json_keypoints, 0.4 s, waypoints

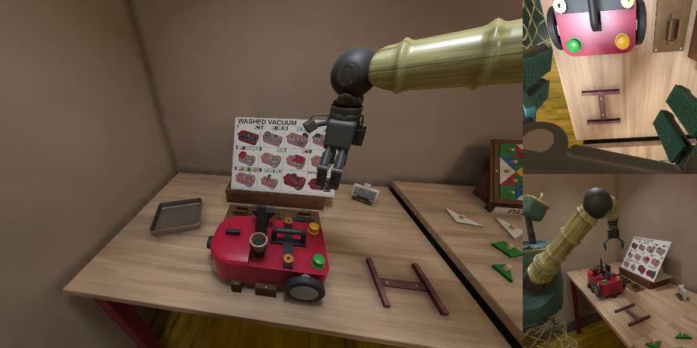R 583 -8 371, 1 0 -100, 99 -15 1, 112. Base. Camera 135 29 623, 81 28 -52, 33 -94 0
{"arm": {"points": [582.1, -7.3, 491.3, 517.7, 2.5, 370.8, 648.2, -17.7, 371.7]}, "base": [0.0, 0.0, 0.000]}

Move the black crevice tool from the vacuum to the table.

{"arm": {"points": [574.2, 31.0, 504.6, 510.2, 18.1, 384.2, 639.5, 44.6, 385.0]}, "base": [0.1, 0.0, 0.000]}
